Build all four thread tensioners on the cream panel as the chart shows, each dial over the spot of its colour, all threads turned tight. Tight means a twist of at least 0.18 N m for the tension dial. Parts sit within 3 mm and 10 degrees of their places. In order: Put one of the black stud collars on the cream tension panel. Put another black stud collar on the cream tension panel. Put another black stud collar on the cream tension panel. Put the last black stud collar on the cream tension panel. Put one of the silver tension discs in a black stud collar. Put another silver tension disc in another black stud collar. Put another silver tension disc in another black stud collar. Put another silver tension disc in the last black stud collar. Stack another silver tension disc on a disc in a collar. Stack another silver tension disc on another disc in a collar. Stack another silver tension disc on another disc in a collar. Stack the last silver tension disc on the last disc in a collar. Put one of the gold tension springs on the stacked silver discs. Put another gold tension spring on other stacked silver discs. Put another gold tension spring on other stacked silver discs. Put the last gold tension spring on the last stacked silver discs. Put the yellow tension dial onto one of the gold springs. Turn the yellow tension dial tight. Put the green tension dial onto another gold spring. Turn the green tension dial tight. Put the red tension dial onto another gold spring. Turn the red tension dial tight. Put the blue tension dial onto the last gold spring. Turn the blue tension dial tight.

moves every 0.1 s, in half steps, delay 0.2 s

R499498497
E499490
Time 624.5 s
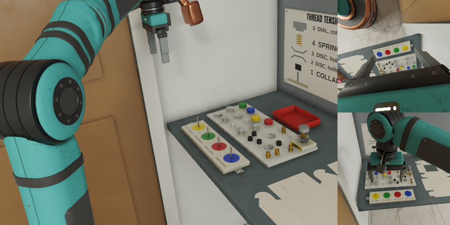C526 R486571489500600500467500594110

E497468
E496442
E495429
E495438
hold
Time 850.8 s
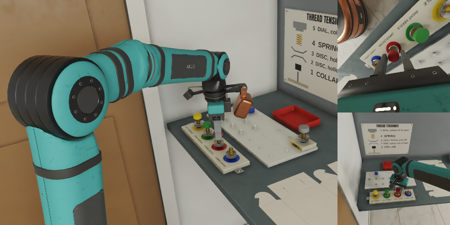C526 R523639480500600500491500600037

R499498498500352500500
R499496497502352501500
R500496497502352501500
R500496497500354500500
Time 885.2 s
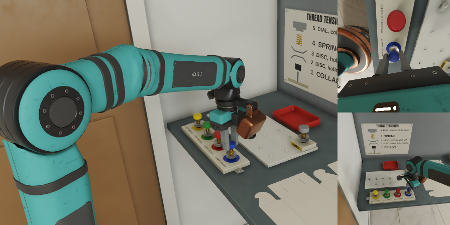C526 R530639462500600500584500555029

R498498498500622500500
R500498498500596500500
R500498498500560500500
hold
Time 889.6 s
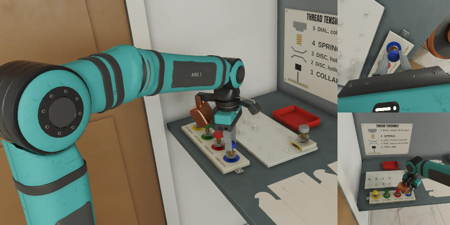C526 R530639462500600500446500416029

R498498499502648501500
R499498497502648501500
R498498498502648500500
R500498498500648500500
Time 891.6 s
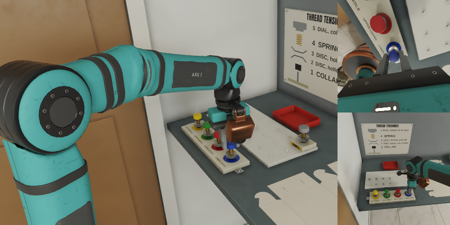C526 R530639462500600500600500500029

hold
R499498498500520500500
hold
hold
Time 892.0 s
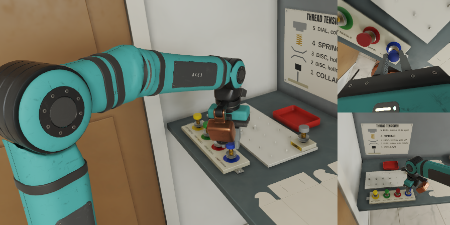C526 R530639462500600500591500458029

hold
R499498498499474498510
R499498498501442497508
R499496498501404497500
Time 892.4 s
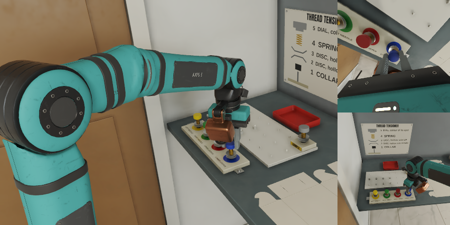C526 R530639462499600500590501456029

R499496498500378500500
R500496498500364500500
R498498498500356500500
R498498498500354498500
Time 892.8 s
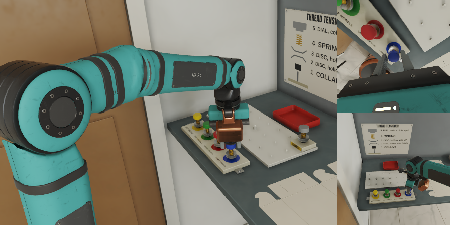C526 R530639462500600500600500495037

R499496497501352498500
R499496497501352498500
R500496497500354500500
R499498498500354500500
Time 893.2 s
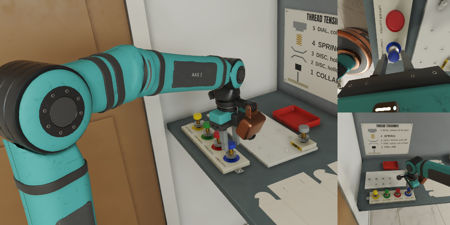C526 R530639462500600500573500568037

R499498498500354500500
R498498498502352500500
R498498498502352500500
R498496498500352500500
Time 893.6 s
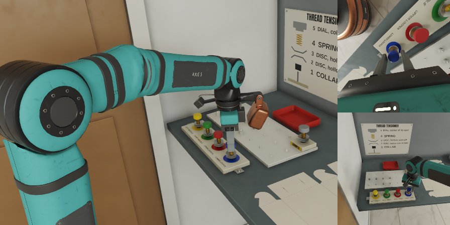C526 R530639462500600500492500600037

R499496497500352500500
R499496497500354500500
R500498497501354499500
R499498498502354499500
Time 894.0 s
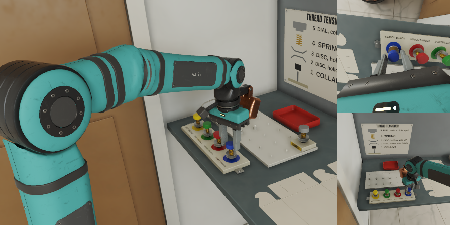C526 R530639462500600500429500570037

R499498498500352500500
R498498498500352500500
R498498498500352500500
R499496498500352500500
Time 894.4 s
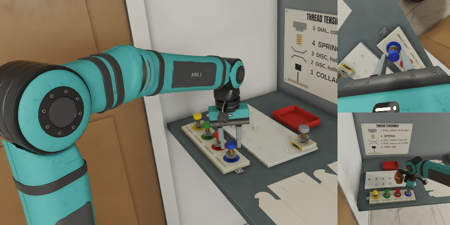C526 R530639462500600500401500487037

R499496497500354500500
R500496497500354500500
R500498497500354500500
R499498498500368500500
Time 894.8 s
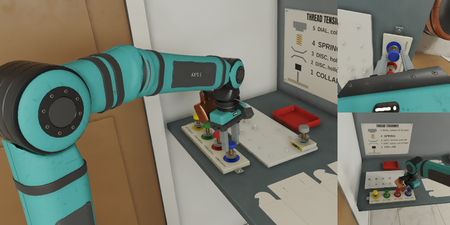C526 R530639462500600500433500425037

R499498498500392500486
R500498498500448500500
R500498498500510500500
R500498498500570500500
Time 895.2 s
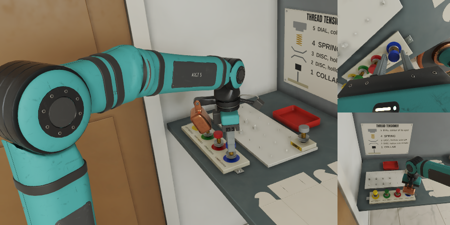C526 R530639462500600500501500400030

R500498498500612500494
R500498498500634500500
R500498498500644500500
R499498498500648500500
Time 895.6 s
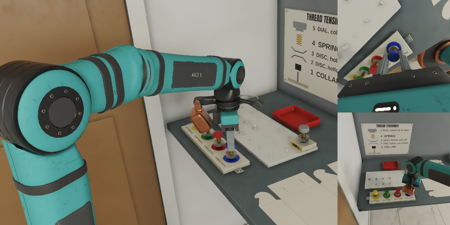C526 R530639462500600500482500402029

R499498498500650500500
R499498499500648500500
R498498499500648500500
R499498497500648500500
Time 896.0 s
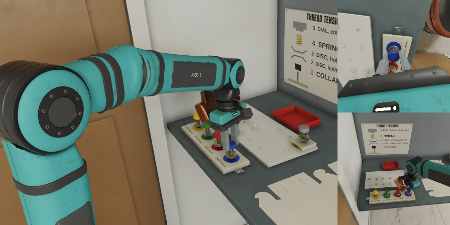C526 R530639462500600500412500453029

R498498498502648500500
R500498498502648500500
R500498498502646500500
R499498498501646502500
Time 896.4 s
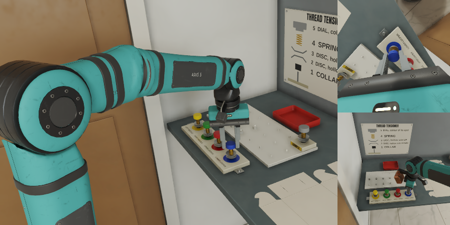C526 R530639462500600500402500522029

R499498498501646502500
R499498499501648501500
R498498499502648501500
R499498497502648501500
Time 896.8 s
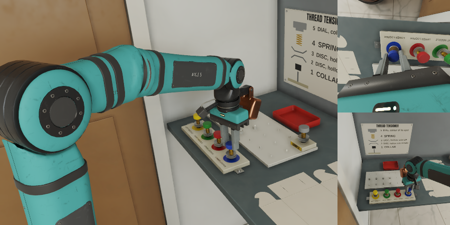C526 R530639462500600500448500585029

R498498498502648500500
R498498498502648500500
R499498498502648499500
R499498498500648500500
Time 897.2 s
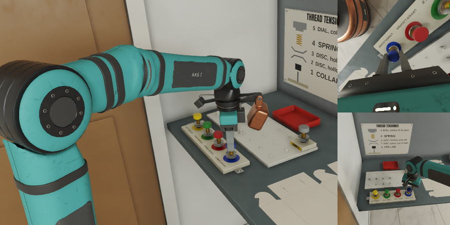C526 R530639462500600500526500597029

R499498498500646500500
R498498499500646500500
R498498499500646500500
R499498497500636500500
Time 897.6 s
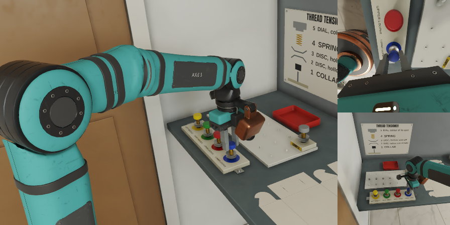C526 R530639462500600500588500548029

R498498498500616500500
R500498498500582500500
R499498498500546500500
hold
